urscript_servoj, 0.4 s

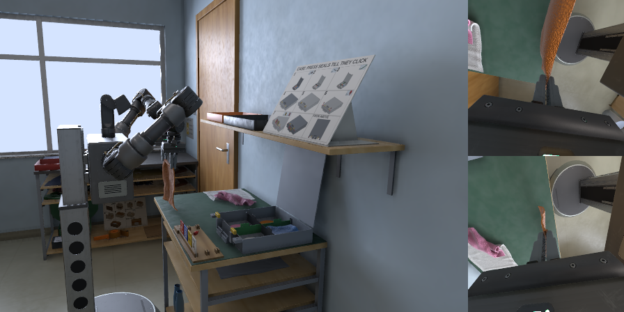R joints 134 14 -95 126 -61 38 122, 341 -58 1036, -5 6 -100, -100 2 5, 5. L joints 141 30 -107 134 -57 40 -70, 345 156 1037, -6 -9 -99, -100 2 6, 4. Torso joints 616. Base. Camera -53 -1699 1381, 40 90 -17, 91 -40 1
servoj([2.3372, 0.2528, -1.6626, 2.2050, -1.0720, 0.6611, 2.1292]) # right
rq_move(244) # right
servoj([2.4631, 0.5226, -1.8607, 2.3429, -1.0029, 0.6929, -1.2211]) # left
rq_move(245) # left
set_torso([0.616])
set_base([0.000, 0.000, 0.0000])

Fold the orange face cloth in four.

servoj([2.2494, 0.2697, -1.6176, 2.2785, -0.9574, 0.7588, 2.2772]) # right
rq_move(240) # right
servoj([2.3951, 0.5495, -1.8268, 2.4255, -0.8989, 0.8042, -1.0831]) # left
rq_move(241) # left
